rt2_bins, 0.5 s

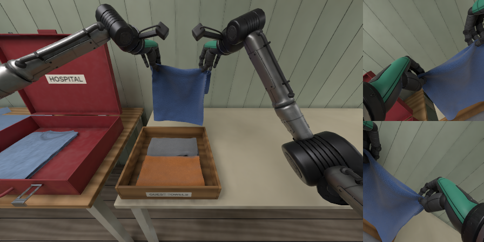R 686 -90 395, 45 13 -88, 88 12 46, 0, tips 20 45 121, 25 61 126, 3 57 125, -13 53 122, -28 54 109. L 683 99 397, 46 -14 -88, -87 12 -47, 0, tips 13 -46 121, 17 -60 126, 4 -58 125, -12 -52 121, -28 -54 109. Base. Head 0 25. Camera 159 3 492, 83 0 -55, 0 -100 0

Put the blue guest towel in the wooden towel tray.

0 128 128 128 128 128 128 255 128 128 128 128 128 128 128 128 128 128 128 128 128 128 128 128 129 128 128 128 128 255 128 128 128 128 128 128 128 128 128 128 128 128 128 128 128 127 164 128 128 128
